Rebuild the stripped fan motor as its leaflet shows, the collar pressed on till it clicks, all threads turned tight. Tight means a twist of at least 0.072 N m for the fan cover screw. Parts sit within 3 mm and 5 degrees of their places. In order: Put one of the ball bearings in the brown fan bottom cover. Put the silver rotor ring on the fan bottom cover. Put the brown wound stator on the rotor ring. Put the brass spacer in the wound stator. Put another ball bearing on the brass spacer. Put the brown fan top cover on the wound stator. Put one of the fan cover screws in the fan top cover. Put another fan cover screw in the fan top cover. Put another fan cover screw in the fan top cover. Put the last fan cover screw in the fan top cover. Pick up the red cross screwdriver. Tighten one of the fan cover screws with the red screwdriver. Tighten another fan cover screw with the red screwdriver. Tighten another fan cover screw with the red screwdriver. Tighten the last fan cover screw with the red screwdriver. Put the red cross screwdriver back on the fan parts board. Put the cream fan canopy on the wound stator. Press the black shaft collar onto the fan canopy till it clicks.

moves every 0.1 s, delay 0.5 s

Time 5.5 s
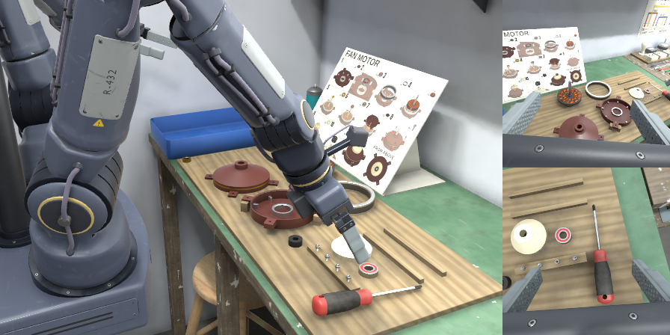C524 R534615429545588513529500404110e469506385 L453564549595530488488500401110e379498496

L539514560501484504500
L541518555500484504500
L544522550498483505500
L545527543496483507500e531518542
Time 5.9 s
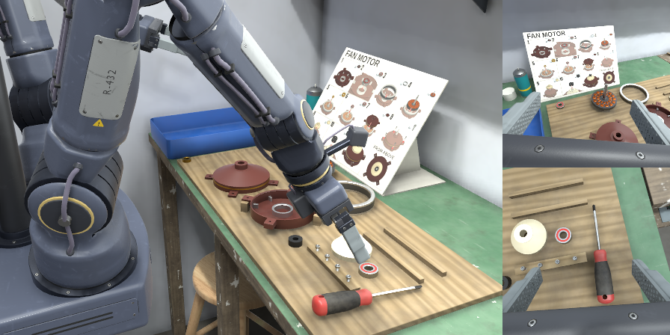C524 R534615429545588513529500404110e468506385 L463566572594533505503506400110e379498512

L545532534495484508500
L545537524494485509500
L542540514492486511500
L539542504490487512500
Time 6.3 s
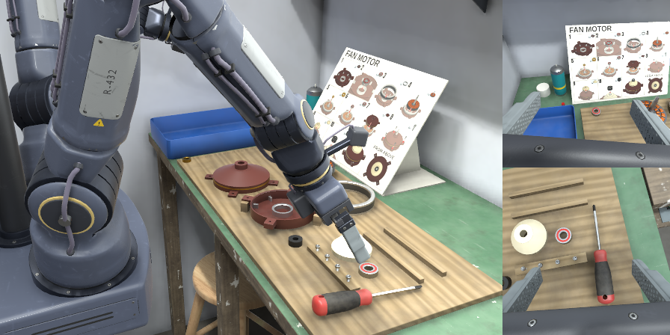C524 R534615429545588513529500404110e468506385 L481573597589538526525507403110e385503532

L534542496490488512500
L529541487490490512500
L526540480491492512500
L520537477491494512500
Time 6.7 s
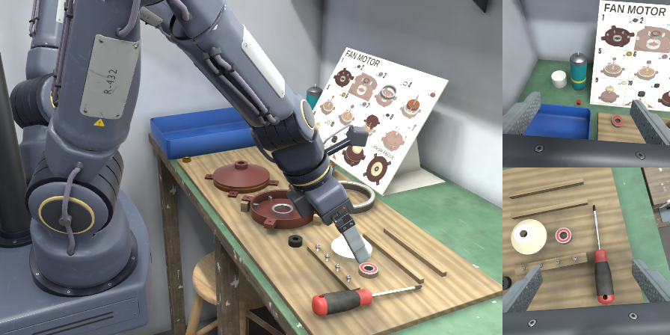C524 R534615429545588513529500404110e468506385 L500589611575552540545503411110e400511550

L516533476492495511500
L511526478493496509500
L508521480494498507500
L505515484496499506500
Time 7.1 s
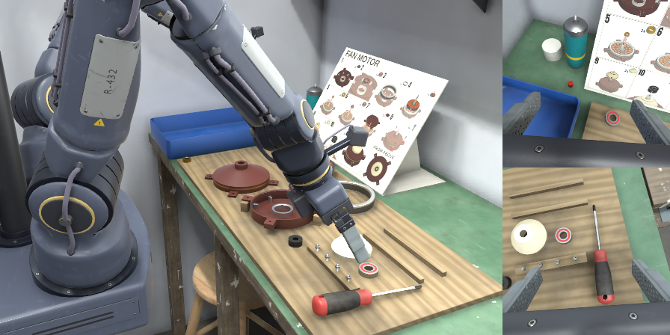C524 R534615429545588513529500404110e468506385 L515607608558571541559499419110e417523559

L503509489497499504500
L501503495
hold
hold
